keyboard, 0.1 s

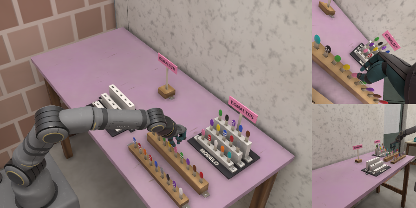R 77 932 853, 0 100 0, 81 0 59, 1, tips 13 29 103, 13 49 104, 5 36 62. Base. Camera 1046, 0 66 75, 100 0 0

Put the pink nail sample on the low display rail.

> z6
